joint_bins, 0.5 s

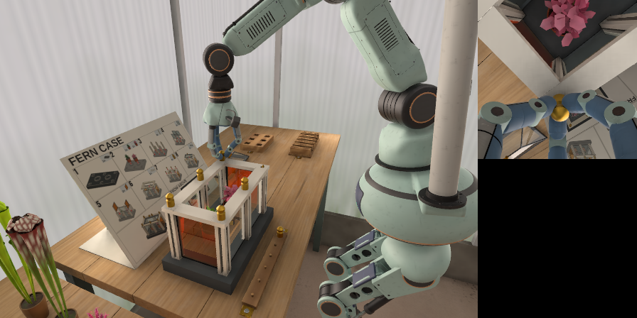R joints -30 22 96 -5 54 12, 429 247 196, 0 0 -100, 94 35 0, 8, tips 0 -10 144, 12 7 145, -10 6 145. Torso joints 250. Base. Camera 99 879 504, 37 -83 -42, -92 -40 -2

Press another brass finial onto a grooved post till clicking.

128 129 129 128 127 128 20 128 97 152 163 148 165 93 148 166 128 128 128 128
